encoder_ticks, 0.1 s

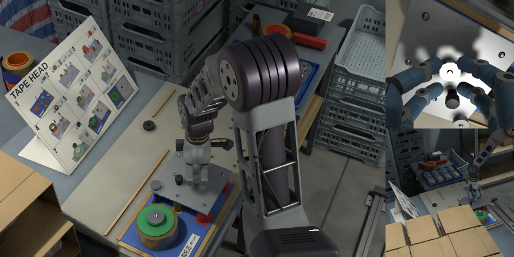R joints 40 16 130 0 34 -158, 613 -258 121, 1 0 -100, -46 89 -1, 17, tips 19 -16 147, 18 16 146, -18 17 147, -18 -17 147. Torso joints 334. Base. Camera 232 489 1169, 32 -61 -72, -89 -46 0
2504,2229,3527,2050,2430,253,17,19,-16,147,18,16,146,-18,17,147,-18,-17,147,334,0,0,2048

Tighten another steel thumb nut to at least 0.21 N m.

2504,2240,3534,2049,2410,204,17,19,-16,147,18,17,147,-18,17,146,-18,-17,146,334,0,0,2048
